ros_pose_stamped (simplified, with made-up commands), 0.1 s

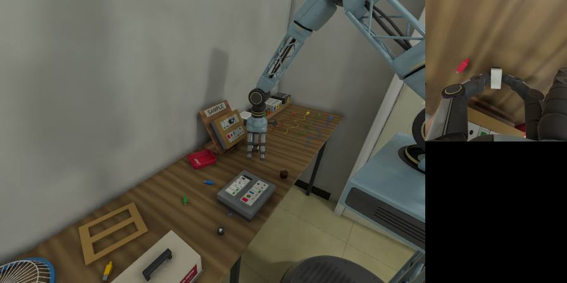R 672 -41 834, -1 0 -100, -70 71 1, 22, tips 0 -24 176, 30 123 158, 0 22 178, -30 123 159. Camera 87 687 1431, 67 -52 -53, -62 -79 -2
pose: {position: {x: 0.6721, y: -0.0409, z: 0.8341}, orientation: {x: 0.379, y: -0.925, z: -0.002, w: 0.005}}
gripper: {position: 0.0224}
thumb: {thumb_x: 0.0000, thumb_y: -0.0240, thumb_z: 0.1757}
index: {index_x: 0.0303, index_y: 0.1234, index_z: 0.1583}
middle: {middle_x: 0.0000, middle_y: 0.0217, middle_z: 0.1780}
ring: {ring_x: -0.0303, ring_y: 0.1227, ring_z: 0.1589}

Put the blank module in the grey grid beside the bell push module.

pose: {position: {x: 0.6721, y: -0.0410, z: 0.8348}, orientation: {x: 0.379, y: -0.925, z: -0.001, w: 0.004}}
gripper: {position: 0.0168}
thumb: {thumb_x: 0.0000, thumb_y: -0.0210, thumb_z: 0.1747}
index: {index_x: 0.0303, index_y: 0.1234, index_z: 0.1573}
middle: {middle_x: 0.0000, middle_y: 0.0168, middle_z: 0.1760}
ring: {ring_x: -0.0303, ring_y: 0.1245, ring_z: 0.1572}
